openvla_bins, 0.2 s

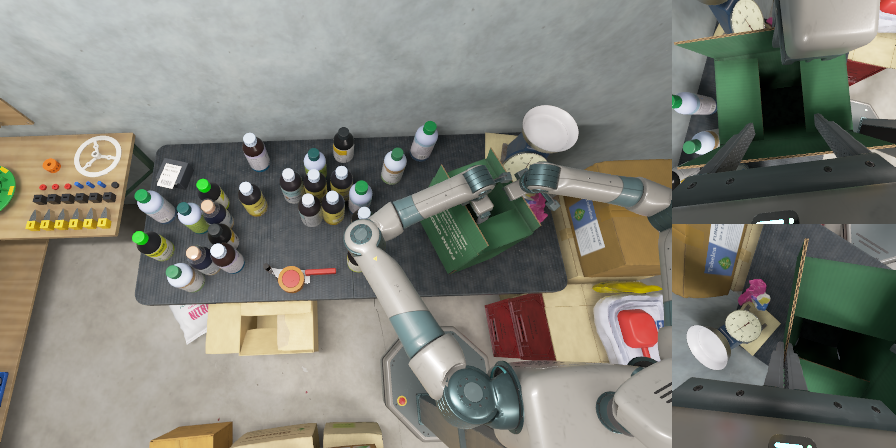R 599 -114 1206, 19 4 98, -88 45 16, 3. L 449 -63 1193, 29 19 94, 41 86 -30, 111. Base. Camera 2279, -2 -32 -95

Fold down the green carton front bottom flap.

128 128 128 128 128 128 0 113 126 102 130 132 126 173 128 128 128
